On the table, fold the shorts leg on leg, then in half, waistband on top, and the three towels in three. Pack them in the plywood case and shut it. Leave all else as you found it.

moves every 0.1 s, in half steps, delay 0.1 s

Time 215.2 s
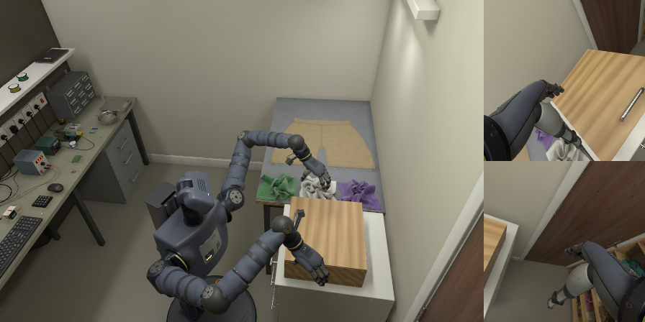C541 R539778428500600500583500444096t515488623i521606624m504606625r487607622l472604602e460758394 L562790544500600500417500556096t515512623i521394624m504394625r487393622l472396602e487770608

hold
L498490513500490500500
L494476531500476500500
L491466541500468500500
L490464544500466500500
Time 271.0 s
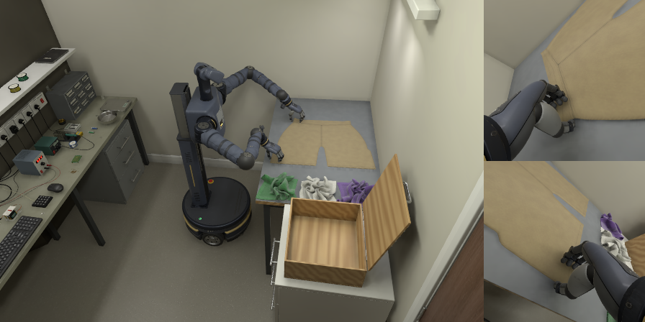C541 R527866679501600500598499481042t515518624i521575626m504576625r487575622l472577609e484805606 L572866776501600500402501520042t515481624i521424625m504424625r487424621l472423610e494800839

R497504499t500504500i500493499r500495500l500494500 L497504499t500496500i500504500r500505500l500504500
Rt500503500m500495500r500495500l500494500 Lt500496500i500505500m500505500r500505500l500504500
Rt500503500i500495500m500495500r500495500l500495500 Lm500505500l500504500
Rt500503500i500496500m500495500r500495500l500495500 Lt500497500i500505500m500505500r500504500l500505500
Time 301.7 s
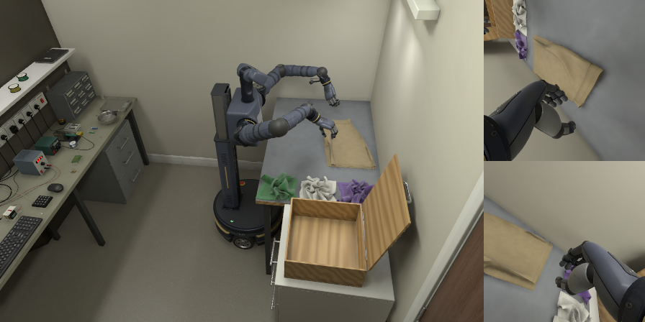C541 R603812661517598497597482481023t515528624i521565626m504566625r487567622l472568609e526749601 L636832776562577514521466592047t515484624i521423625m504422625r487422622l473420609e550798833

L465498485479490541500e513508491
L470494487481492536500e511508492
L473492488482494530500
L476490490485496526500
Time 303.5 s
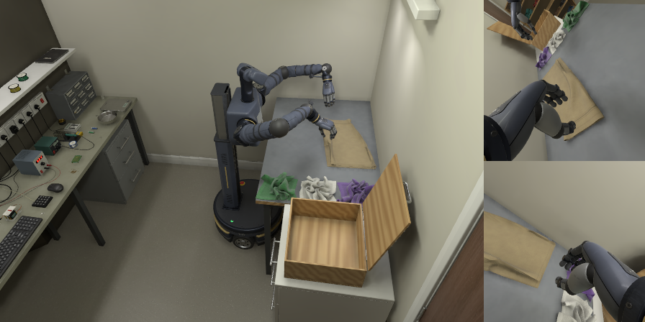C541 R601813663514599502597487479023t515528624i521565626m504566625r487567622l472568609e527749601 L623829770520598496519500598047t515484624i521423625m504422625r487422622l473420609e554800830

R481520533528502514500e503510494
R476522540533504519500e505512493
R473522547539504522500e505514493
R472516554546506525500e506518490
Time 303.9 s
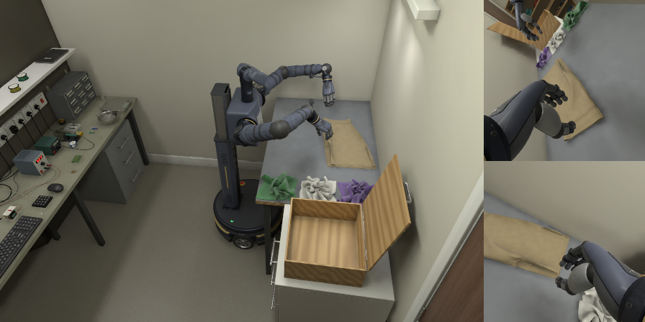C541 R596818671502597523597504476023t515528624i521565626m504566625r487567622l472568609e527751600 L623829770520598496519500598047t515484624i521423625m504422625r487422622l473420609e554800830

R471510559549510528500e508520489
R470502562553514530500e508522489
R471492564558516532500e505524488
R476482565563518536500e504522486
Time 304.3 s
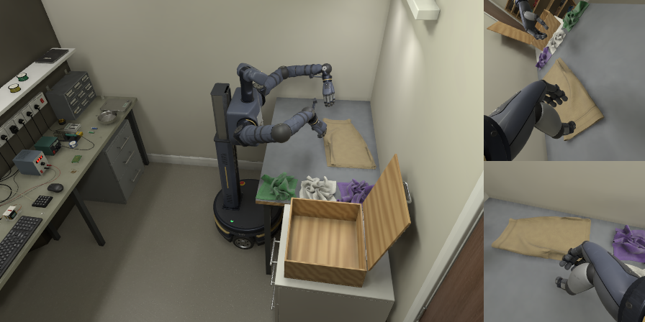C541 R588818688484576563589538476023t515528624i521565626m504566625r487567622l472568609e529756597 L623829770520598496519500598047t515484624i521423625m504422625r487422622l473420609e554801830

R482470562567522539500e506526485
R490458558569528540500e505530484
R502448549571532543500e505532484
R517440539573536547500e506532485
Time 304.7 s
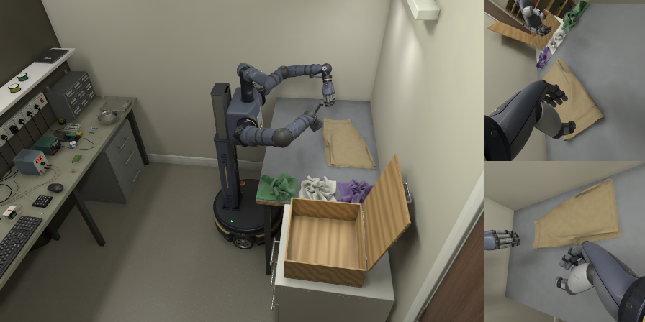C541 R586808702484530594568572489023t515528624i521565626m504566625r487567622l472568609e530762595 L623829770520598496519500598047t515484624i521423625m504422625r487422622l473420609e554800830

R531436524574542548500e505534484
R545438507573546551500e502536483
R558444489573548551500e503536485
R570454469573552554500e500536484
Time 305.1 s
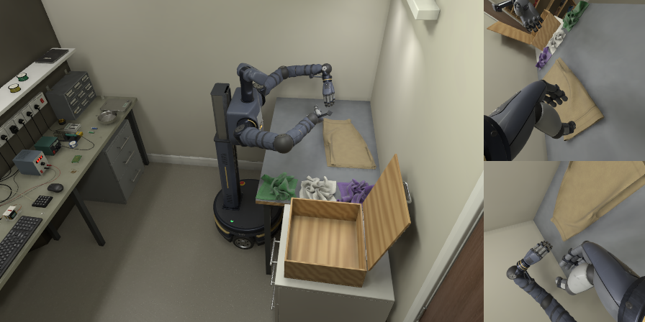C541 R595794705511481598541590513023t515528624i521565626m504566625r487567622l472568609e531767592 L623829770520598496519500598047t515484624i521423625m504422625r487422622l473420609e554800830

R578468451570554558500e498534483
R581486435567556561500
R582496421567558561500
R580498413569558560500e500538488
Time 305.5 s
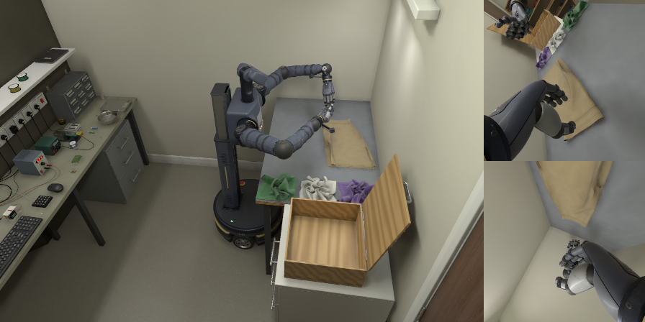C541 R614787692562454564513586549023t515528624i521565626m504566625r487567622l472568609e531774589 L623829770520598496519500598047t515484624i521423625m504422625r487422622l473420609e554801830

R576498409571558559500e501534490
R567506405570556562500e501528493
R554520407569554560500e498526492
R536536412567552561500e499528494
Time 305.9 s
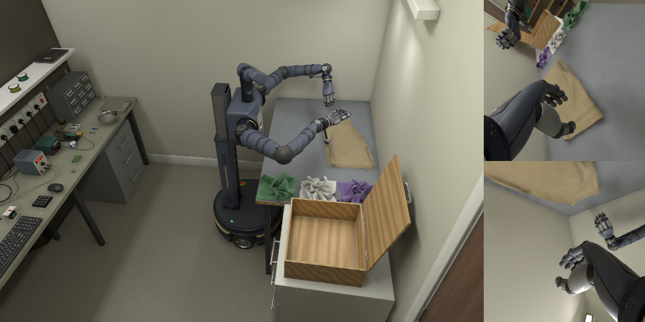C541 R631789670596473508509555583023t515528624i521565626m504566625r487567622l472568609e531781587 L623829770520598496519500598047t515484624i521423625m504422625r487422622l473420609e554800830

R521548421565548560500e499528494
R506556431560544561500e500526496
R494558439558542560500e497522495
R487558446557542558500e498520496
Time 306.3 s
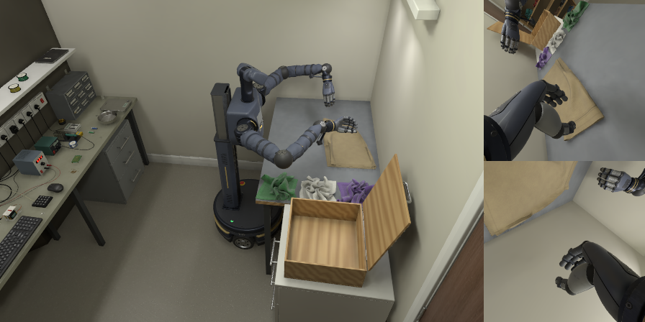C541 R635804650590530469527516595023t515528624i521565626m504566625r487567622l472568609e530788585 L623829770520598496519500598047t515484624i521423625m504422625r487422622l473420609e554800830

R479552450554542557500e498520496
R473546451551542556500e494520494
R467540456547540554500e492514493
R464534467546536550500e493512495
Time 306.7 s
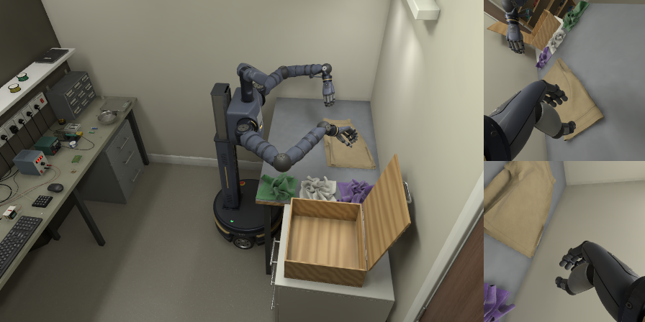C541 R629815640561571466550498587023t515528624i521565626m504566625r487567622l472568609e530791584 L623829770520598496519500598047t515484624i521423625m504422625r487422622l473420609e554800830

R461526478541530546500e493510495
R460518485537526543500e493510495
R463512491533522539500e493510495
R467508493527518533500e499510498
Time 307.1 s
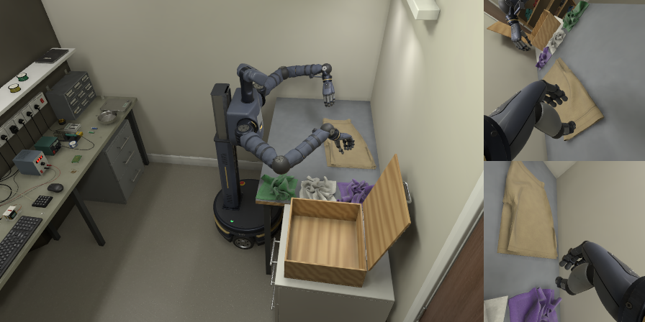C541 R618821636523596484570495571023t515528624i521565626m504566625r487567622l472568609e528794583 L623829770520598496519500598047t515484624i521423625m504422625r487422622l473420609e554801830

R470504496522514529500
R474502498520512523500
R479500500515508519500
R487498500509506513500
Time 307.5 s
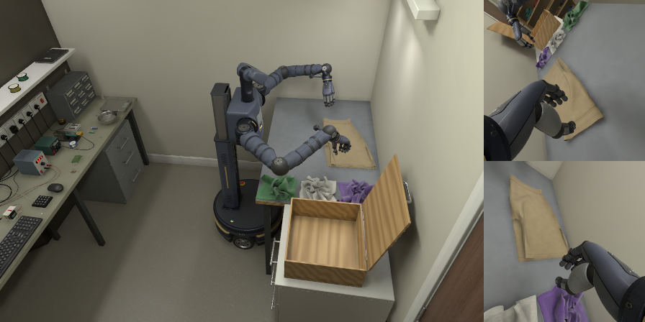C541 R612822636505600496577498564023t515528624i521565626m504566625r487567622l472568609e527795582 L623829770520598496519500598047t515484624i521423625m504422625r487422622l473420609e554800830

R491500500507504508500
hold
hold
hold
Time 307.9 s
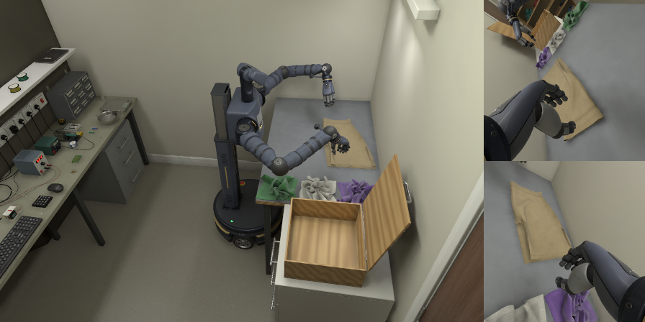C541 R610822636500600500578500562023t515528624i521565626m504566625r487567622l472568609e526795582 L623829770520598496519500598047t515484624i521423625m504422625r487422622l473420609e554800830

hold
L501500497 B500500501
R501498502500498500500 B500500502
R503498505 L500500496 B501500504
R504500507 L500500496500502500500 B501500506
R504500507 L502500495 B501500508
